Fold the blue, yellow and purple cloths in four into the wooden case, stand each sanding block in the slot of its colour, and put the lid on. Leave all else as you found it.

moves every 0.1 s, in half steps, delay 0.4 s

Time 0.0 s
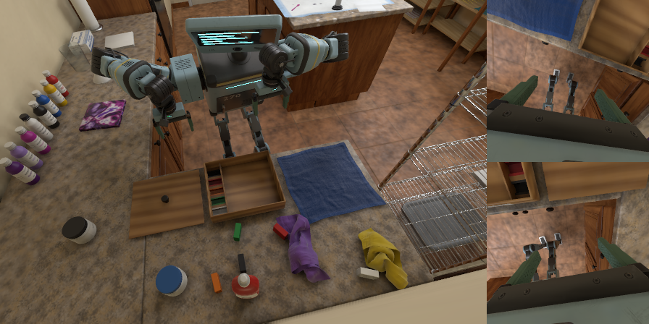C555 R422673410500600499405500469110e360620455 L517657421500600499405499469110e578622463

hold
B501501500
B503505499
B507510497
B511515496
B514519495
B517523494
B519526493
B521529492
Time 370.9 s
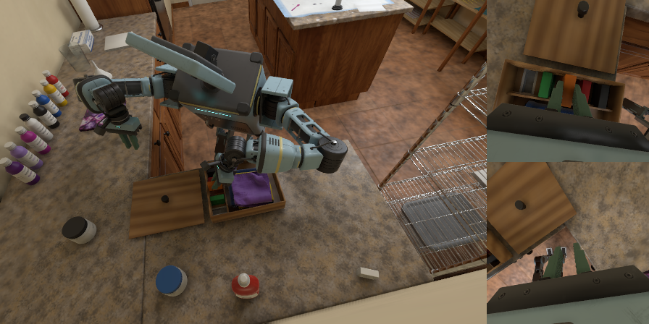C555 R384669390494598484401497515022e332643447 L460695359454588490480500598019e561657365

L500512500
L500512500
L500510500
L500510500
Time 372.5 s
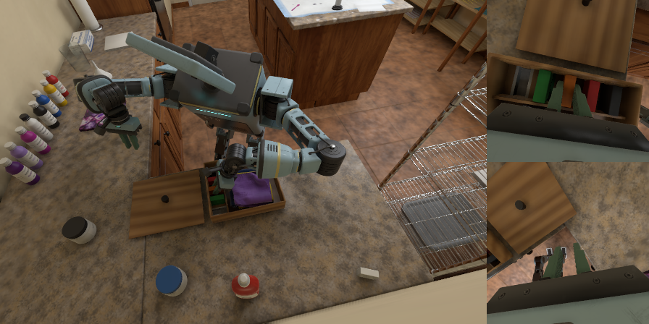C555 R384669390494598484401497515022e332643447 L459705359454588490480500598019e561661365

hold
hold
hold
hold
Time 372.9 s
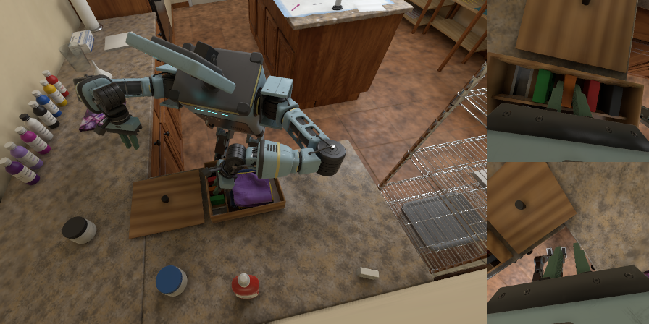C555 R384669390494598484401497515022e332643447 L459705359454588490480501598019e561661365

L500500500500500500510
L500500500500500500507
hold
hold
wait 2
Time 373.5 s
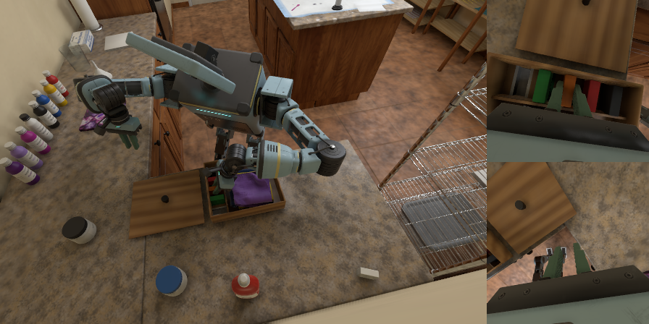C555 R384669390494598484401497515022e332643447 L459705359454588490480500598026e561661365

L502484501
L504468501
L504460501
L504462501
L504464501
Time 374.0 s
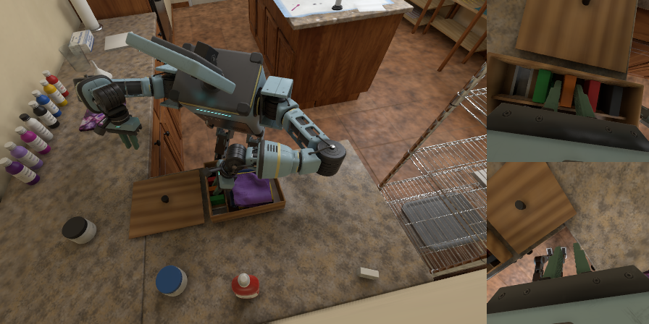C555 R384669390494598484401497515022e332643447 L459705359454588490480500598026e561661365

L503466500
L503478500
hold
hold
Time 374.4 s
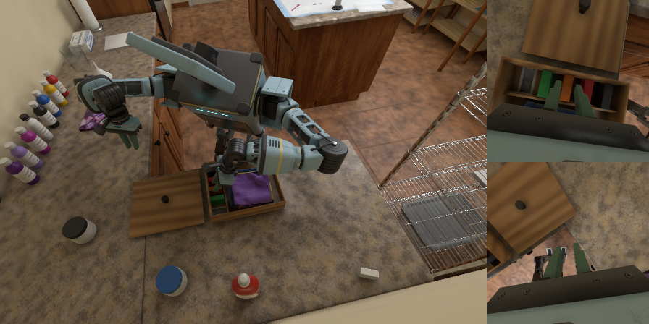C555 R384669390494598484401497515022e332643447 L460697359454588490480500598026e562658366

hold
L512486491500492500529
L526470485500482500500
L542458477501474498500e532476521
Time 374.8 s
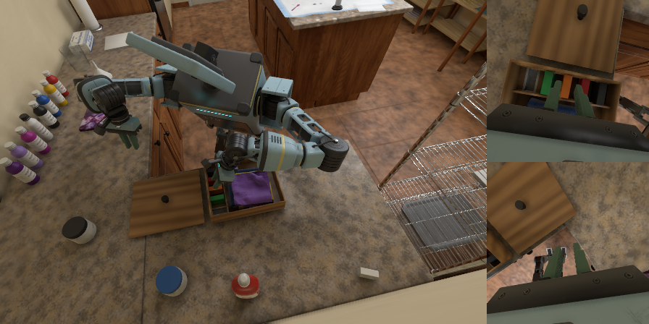C555 R384669390494598484401497515022e332643447 L461692359454588490480500598026e562656366

L555456469501468498500
L558468466498466499500
L557484467498466499500
L555492469500466500500
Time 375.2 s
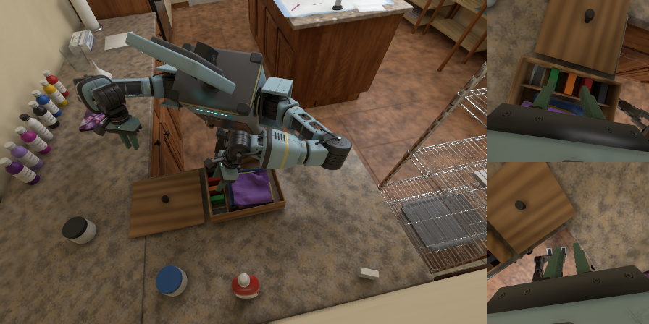C555 R384669390494598484401497515022e332643447 L465688357455588486471500596054e564655367

L557494470500466500500
L558494468500464500500
L558494468500464500500
L558494468500466500500e527500525
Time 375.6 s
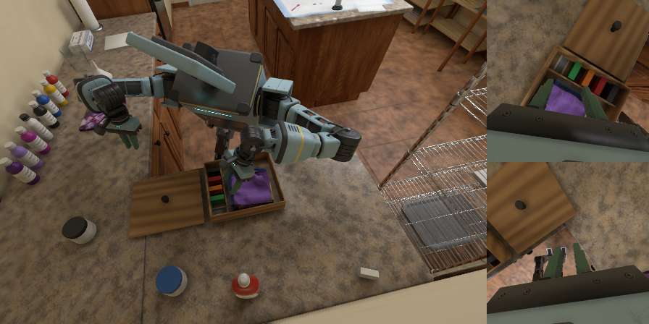C555 R384669390494598484401497515022e332643447 L478682350460588475448500585055e572652373

L558494468500466500500e525500523
L560494470498464499500e520502520
L560496470500464497500e517500517
L558498468500466500500
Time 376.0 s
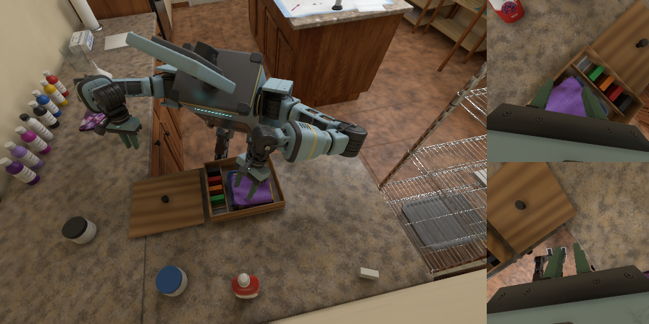C555 R384669390494598484401497515022e332643447 L491680343468588466427500568055e579654378

L558498468500466500500
L562500466500464500500
L564504468500464500500
L566508464498466499500
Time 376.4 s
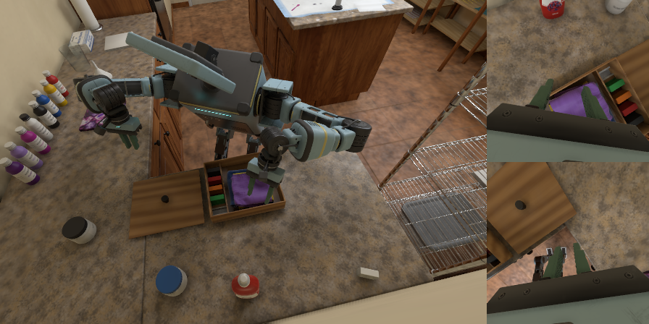C555 R384669390494598484401497515022e332643447 L504679336479588458411500546055e584654383

L565508463498466499500
L565510463500464500500
L563510465500466500500
L565510463501466498500
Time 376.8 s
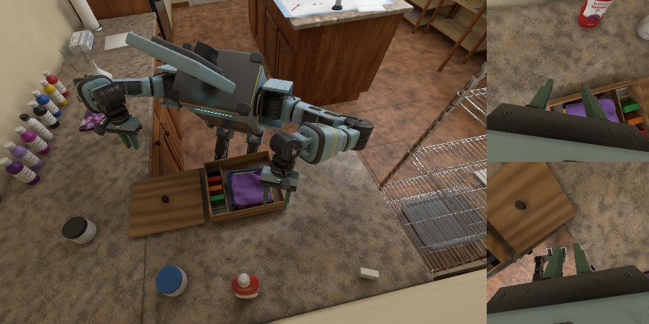C555 R384669390494598484401497515022e332643447 L518680329490588454402500520055e588656387

L565510463500466500500e502500504
L565510463498464499500e504498505
L565510466498464499500
L565510466500466500500
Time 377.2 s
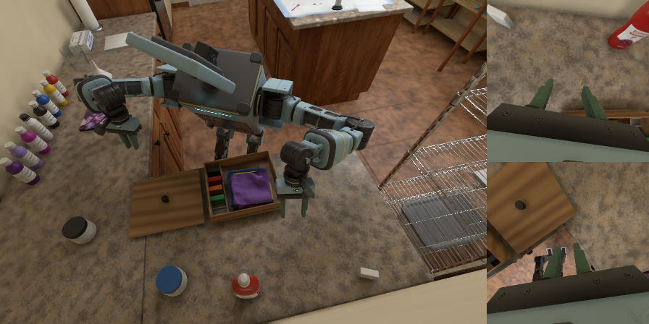C555 R384669390494598484401497515022e332643447 L535682320505588454400500490055e590659389

L565512466500466500500
L563512465498464499500
L563514462498464499500
L567516457500468500500
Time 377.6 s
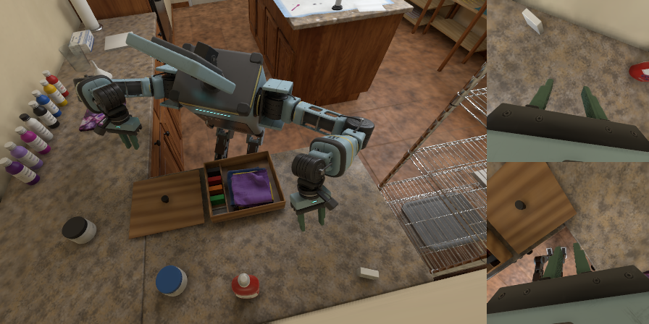C555 R384669390494598484401497515022e332643447 L547684313516588456406500467055e590658389

L568522451500470500500
L570526445500472500500e479496477
L569530444498474499500e478496476
L556524454498480499500
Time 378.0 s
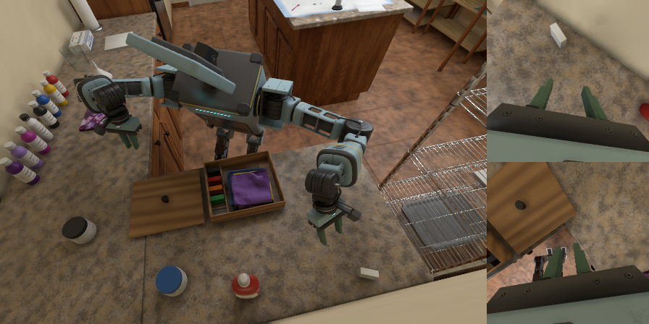C555 R384669390494598484401497515022e332643447 L562687305527588461418500443055e589659388

L539518467498486499500
L520508483
hold
L500498500500500500500
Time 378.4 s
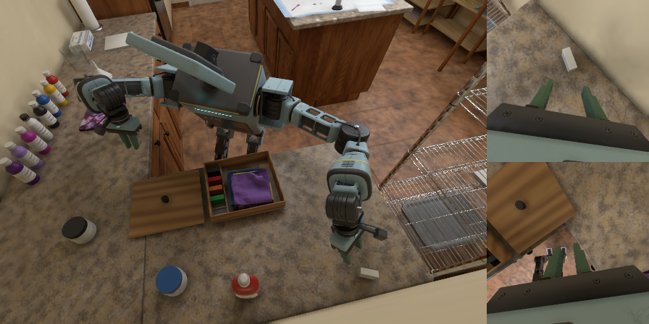C555 R384669390494598484401497515022e332643447 L577693294534588468432500427055e585659383

hold
L498500499
hold
hold
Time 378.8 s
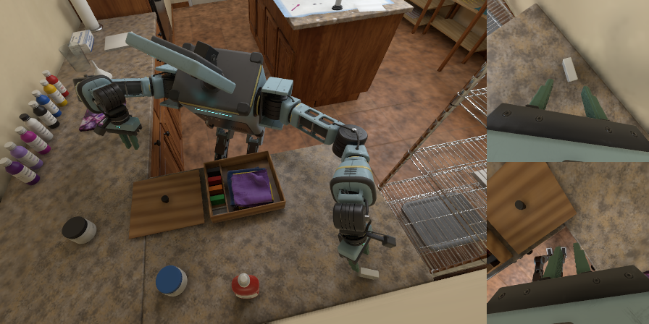C555 R384669390494598484401497515022e332643447 L581695290536588469435500424055e582659380

L501502498
L504504495497500500500
L506504492
L509504492497498500500
L508504493
L508504493
